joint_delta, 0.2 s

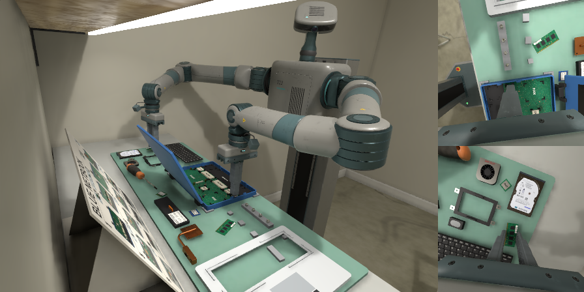R joints 93 62 -105 104 -92 78 -149, 571 -405 35, 0 0 -100, 20 -98 0, 29. L joints 82 35 -92 124 81 -88 -2, 481 125 39, 0 0 -100, 100 0 0, 0. Torso joints 669. Base. Camera 954 700 462, -54 -77 -34, -83 55 6

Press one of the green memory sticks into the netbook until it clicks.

R525477518553516535698471 L525517512488533491394501 T501 B500500500
